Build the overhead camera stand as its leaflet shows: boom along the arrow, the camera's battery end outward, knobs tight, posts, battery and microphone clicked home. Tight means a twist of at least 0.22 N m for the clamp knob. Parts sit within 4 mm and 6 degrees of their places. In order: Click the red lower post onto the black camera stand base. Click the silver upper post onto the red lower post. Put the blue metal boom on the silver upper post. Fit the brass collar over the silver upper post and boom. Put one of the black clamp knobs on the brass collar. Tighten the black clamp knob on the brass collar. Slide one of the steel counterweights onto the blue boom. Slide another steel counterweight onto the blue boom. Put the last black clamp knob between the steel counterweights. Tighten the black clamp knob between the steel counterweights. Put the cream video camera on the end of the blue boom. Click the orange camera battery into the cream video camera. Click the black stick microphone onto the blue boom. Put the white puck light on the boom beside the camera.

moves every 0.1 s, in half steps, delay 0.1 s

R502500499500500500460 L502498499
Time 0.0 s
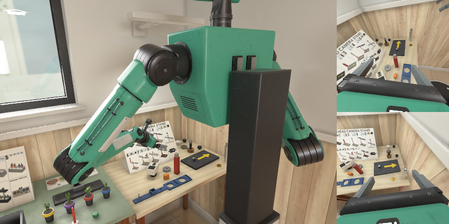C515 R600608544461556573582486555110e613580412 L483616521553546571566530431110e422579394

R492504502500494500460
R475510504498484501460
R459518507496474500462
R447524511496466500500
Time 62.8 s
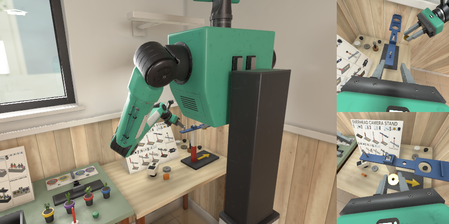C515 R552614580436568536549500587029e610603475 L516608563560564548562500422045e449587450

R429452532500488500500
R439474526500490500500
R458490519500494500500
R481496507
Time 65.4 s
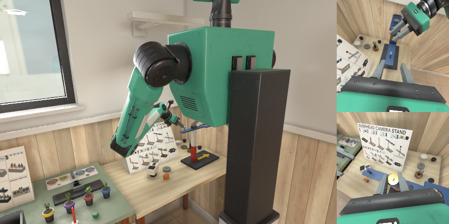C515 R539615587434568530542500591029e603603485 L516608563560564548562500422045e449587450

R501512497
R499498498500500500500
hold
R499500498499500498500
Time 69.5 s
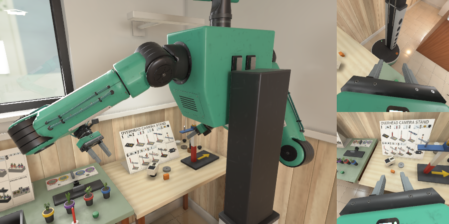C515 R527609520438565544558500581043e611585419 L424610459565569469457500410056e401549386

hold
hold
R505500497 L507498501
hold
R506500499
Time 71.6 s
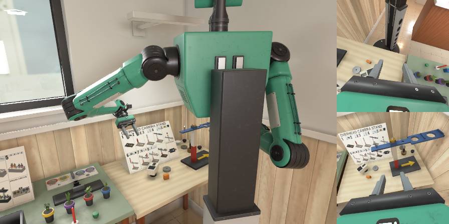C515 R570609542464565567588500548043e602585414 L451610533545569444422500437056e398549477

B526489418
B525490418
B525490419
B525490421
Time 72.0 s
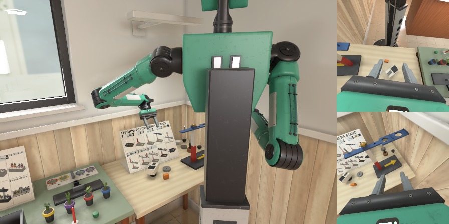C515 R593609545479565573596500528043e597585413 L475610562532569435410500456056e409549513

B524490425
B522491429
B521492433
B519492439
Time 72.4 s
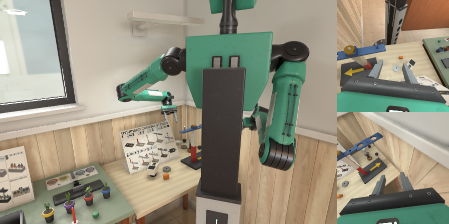C515 R620609543497565576600500503043e591585414 L509610589515569430402500479056e437549562

B517493446
B514494453
B512496460
B510497469
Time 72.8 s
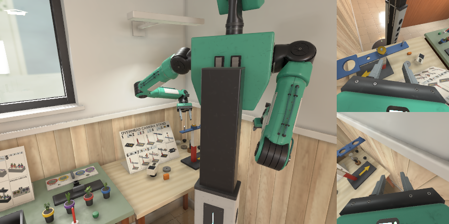C515 R633609539508565576599500490043e588585415 L530610599505569428400500492056e453549580

B507498478
B504498487
hold
hold
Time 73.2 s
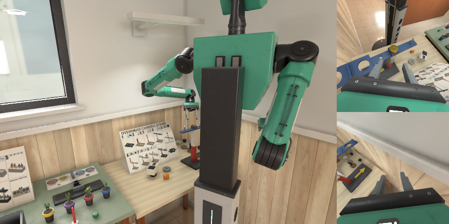C515 R639609537512565575599500484043e586585416 L540610603501569428400500498056e463549590

hold
hold
hold
hold
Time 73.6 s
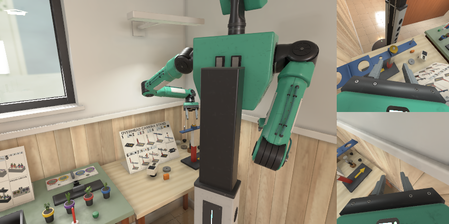C515 R639609537512565575599500484043e586585416 L539610602502569428400500498056e464549590

hold
hold
L496512509507506501500
L490528525516514501500
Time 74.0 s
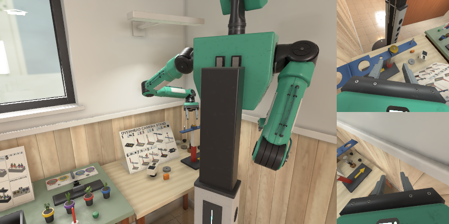C515 R639609537512565575599500484043e586585416 L539611603500571429400500500056e464549590

L489542539522520500500
L489552548528524497500
L494560550529526496500
L503562550529526496500
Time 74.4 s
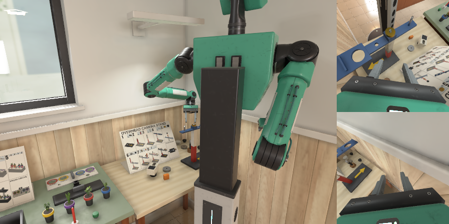C515 R639609537512565575599500484043e586585416 L537620612492581442401500514056e467551592

L514566549529526494500
L523572549529526492500
L532576549529526492500
L539576550529526490500
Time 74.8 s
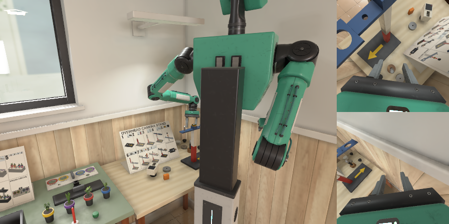C515 R639609537512565575599500484043e586585416 L540636623487592462406500533056e473556593

L544576547528528488500
L545574544526528489500
L547572539525528487500
L549568538522530486500
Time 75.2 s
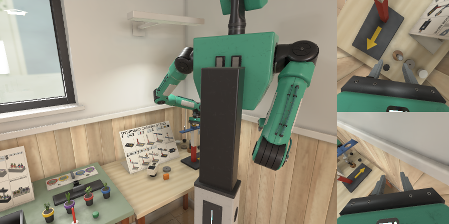C515 R639609537512565575599500484043e586585416 L550653634489598482415500552056e483563593

L549568535521530485500
L549566534520528486500e547524499
L536562522514522488500
L524550512510514493500
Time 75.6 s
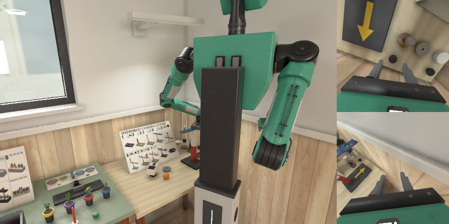C515 R639609537512565575599500484043e586585416 L560669642498600498429500570056e495570593

L511528503504506495500
L504508498
hold
hold
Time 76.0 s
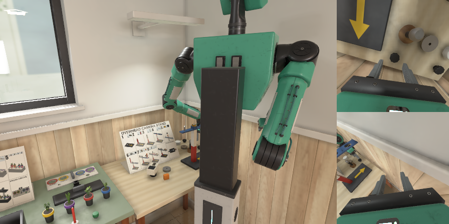C515 R639609537512565575599500484043e586585416 L562673643500600500431500572056e498572592

L497522504
L495548507500498500500
L496558505500496500500
L498554501
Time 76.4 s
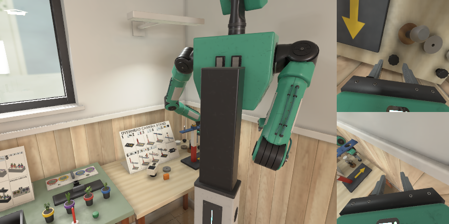C515 R639609537512565575599500484043e586585416 L561682644500600499430500571056e504575591

L499538498502498499500
L501520497
L499506498
L501500497
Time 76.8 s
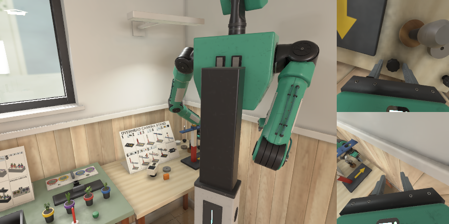C515 R639609537512565575599500484043e586585416 L561688644500600500429500570056e508578589

hold
L501498497500500500460
L501498497500500500460
L501498497500500500460
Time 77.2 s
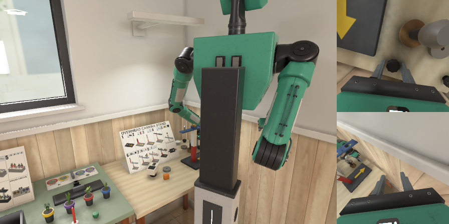C515 R639609537512565575599500484043e586585416 L561688644500600500429500570034e508578589

L501496497501500502490
L501496497501500502490
L502496499500500500490
hold
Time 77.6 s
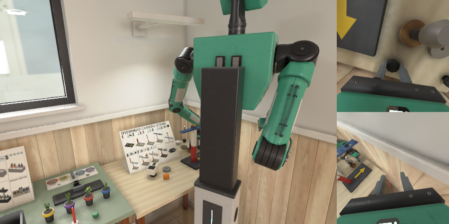C515 R639609537512565575599500484043e586585416 L561688644500600500429500570034e509578589

L499498498
hold
hold
hold
L499472494
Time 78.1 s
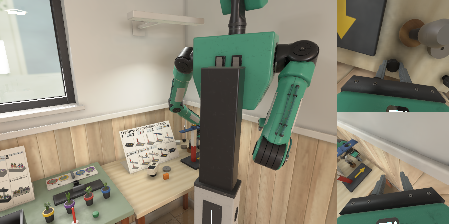C515 R639609537512565575599500484043e586585416 L561688644500600500429500570034e509578589

L497444490
L485420488500498500500
L474408484e416458511
L467402483500496500500e416452511
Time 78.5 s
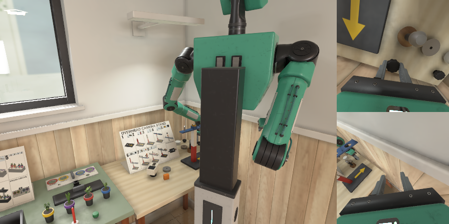C515 R639609537512565575599500484043e586585416 L559676642500600501428499570034e499574590

L467402483499496498500e420450507
L469402478499492498500
L469402471498490501500
L473406460498486501500
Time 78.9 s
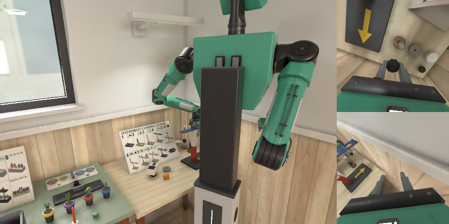C515 R639609537512565575599500484043e586585416 L551655638501600501425500566034e481563592

L476408454500482500500
L478412444500480500500
L482416438497476499500
L485420431497474499500
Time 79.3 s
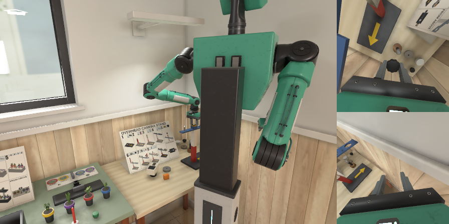C515 R639609537512565575599500484043e586585416 L546635628500600501417499556034e467553590

L487422426498474501500
L490426422498474501500
L490430420498476501500
L492438414500480500500
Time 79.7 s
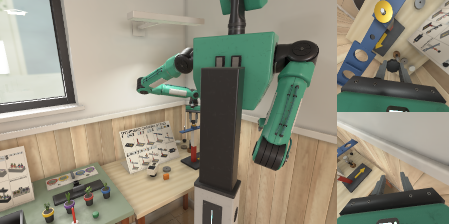C515 R639609537512565575599500484043e586585416 L543619613500600501408500539034e457544587

L494444409499482498500
L496454403497486499500
L498466407498492501500
L498482425498496501500
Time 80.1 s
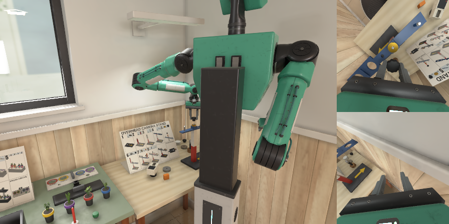C515 R639609537512565575599500484043e586585416 L541607592500600501404500527034e450536584

L501494448
L502500472500498500500
hold
hold
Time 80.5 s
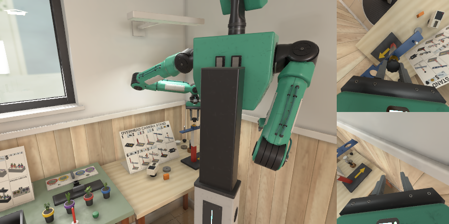C515 R639609537512565575599500484043e586585416 L541607585500600501403500526034e449536583

L501498497
L501500497
L497510499497500499500
L495520503
L496516502
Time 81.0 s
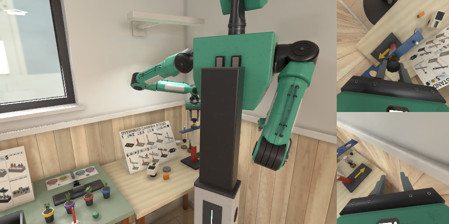C515 R639609537512565575599500484043e586585416 L540609585500600499403501526034e449536583

hold
hold
hold
L501500497498500501500
L501504497
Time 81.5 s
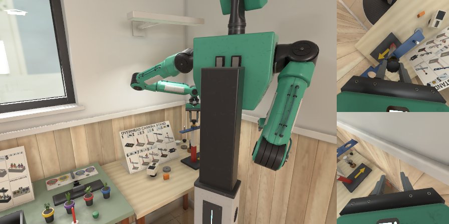C515 R639609537512565575599500484043e586585416 L540610586500600499403501526034e449537583

L499506498
L498506496
L500506496
L501498497
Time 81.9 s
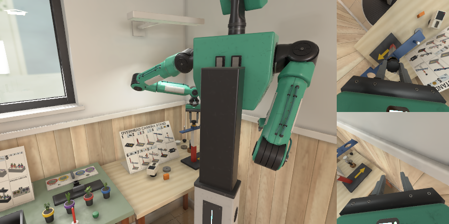C515 R639609537512565575599500484043e586585416 L540612586500600498403500526034e449537582

hold
hold
hold
hold
hold
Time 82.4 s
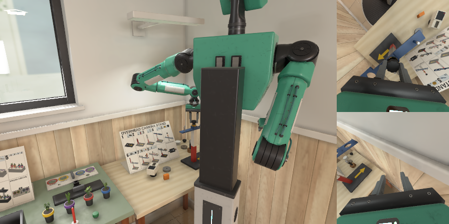C515 R639609537512565575599500484043e586585416 L540612586500600498403500526034e449537582

hold
L501498497499508498500
L501498497499544498500
L501498497501584497500
L501498497501602497500
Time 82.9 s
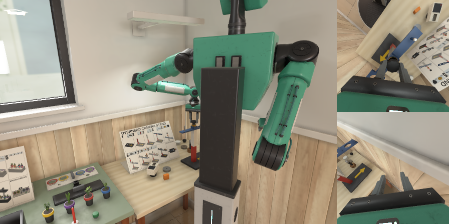C515 R639609537512565575599500484043e586585416 L540612586500600498412500547034e449537583

L501498497498604496500
L501498497498604496500
L501498497498604496500
L501498497499604498500
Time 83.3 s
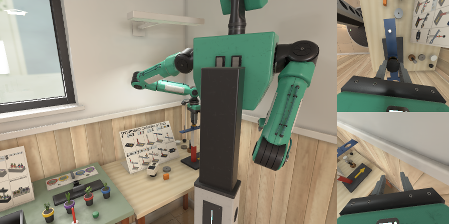C515 R639609537512565575599500484043e586585416 L540612586500600499470501595034e449535584

L501498497499604498500
L501498497499606498500
L501498497499606498500
L501498497499604498500
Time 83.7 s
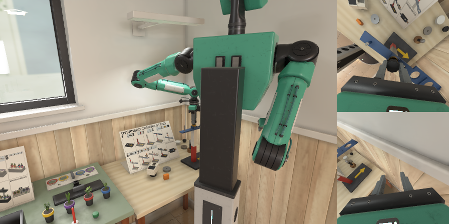C515 R639609537512565575599500484043e586585416 L540612586501600499547501588034e450533585

L501498497499604498500
L501498497502604499500
L501498497502604499500
L501498497501606497500
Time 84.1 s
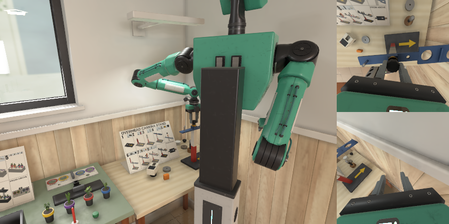C515 R639609537512565575599500484043e586585416 L540612586500600498598500521034e450531587

L501500497501606497500
L501500497501604497500
L501500497500604496500
L501500497500604496500
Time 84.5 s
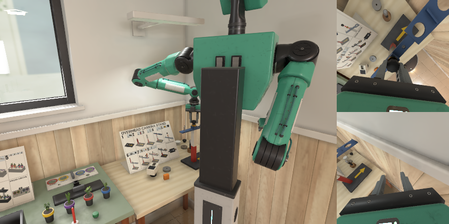C515 R639609537512565575599500484043e586585416 L540612586499600498584500445034e451530588

L501500497500598496500e503486505
L501500497498562496500
hold
hold
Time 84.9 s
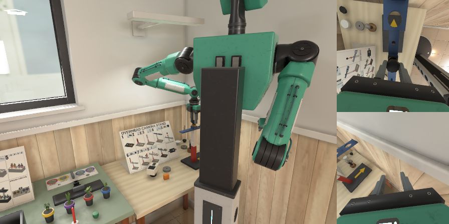C515 R639609537512565575599500484043e586585416 L540612586500600499550499413034e451529589

hold
L501500497497456499512
L501500497498412501500
L501500497498394501500
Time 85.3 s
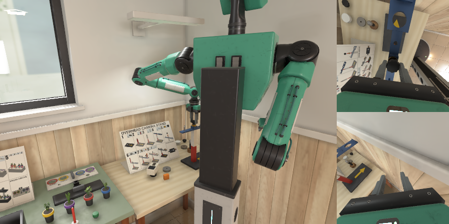C515 R639609537512565575599500484043e586585416 L540612586500600499567499426045e451529589

L500498496500394500500
L502496495500394500500
L502496495500394500500
L501498497500394500500
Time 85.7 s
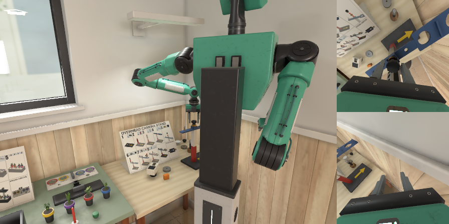C515 R639609537512565575599500484043e586585416 L540612586500600498600500506046e450531587

L501498497501394502500
L501500497499394503500
L501498497498396501500
L501498497501396502500
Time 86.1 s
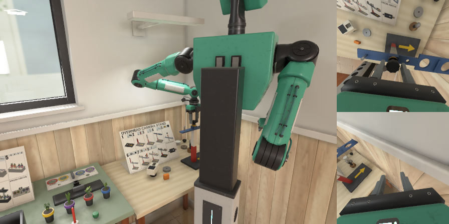C515 R639609537512565575599500484043e586585416 L540612586500600498566501575046e450532586

L501498497501394502500
L501498497500394500500
L501498497500394500500
L501498497499394503500
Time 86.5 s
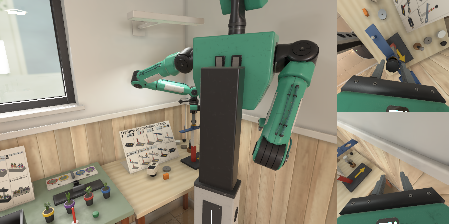C515 R639609537512565575599500484043e586585416 L540612586501600498502502600046e449534585

L501498497499394503500
L501498497501396502500e498504496
L500498496501396502500
L501498497500394500500
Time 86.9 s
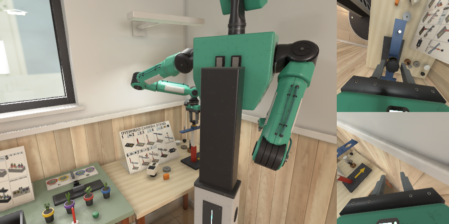C515 R639609537512565575599500484043e586585416 L540612586500600498423501564046e449536583

L501500497500394500500
L501498497501394502500
L501498497501394502500
L501498497500394500500
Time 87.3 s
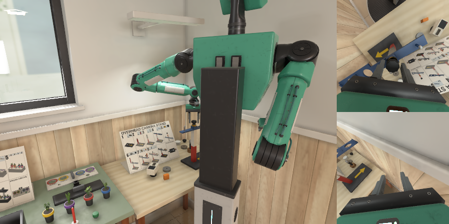C515 R639609537512565575599500484043e586585416 L540612586500600499401500490046e449539581

L501498497500396500500
L503498496499396503500
L503498496499408503460
L501498497500482500460
